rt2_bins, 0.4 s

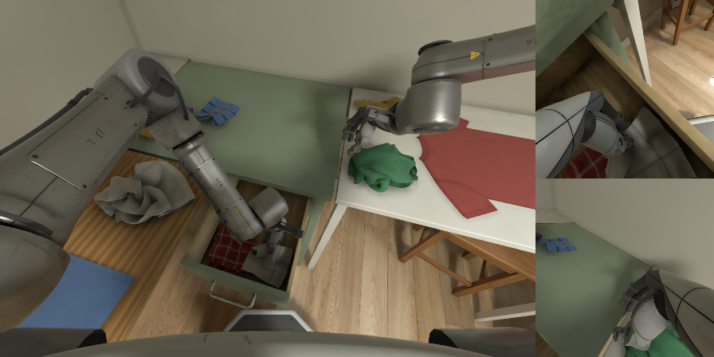R 572 -221 939, 2 26 -97, 100 -9 0, 34, tips 14 25 134, 25 76 135, 7 76 135, -11 76 131. L 384 -14 670, -46 20 -86, -79 34 50, 0, tips 17 -43 134, 26 -55 136, 5 -52 136, -11 -51 131. Base. Head 0 53. Camera 130 -1 1379, 59 0 -80, 0 -100 0

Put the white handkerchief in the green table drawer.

0 128 128 128 128 128 128 171 128 128 128 128 128 128 128 128 128 128 128 128 141 124 120 128 128 128 255 128 128 128 128 128 128 128 128 128 128 128 128 128 128 128 128 128
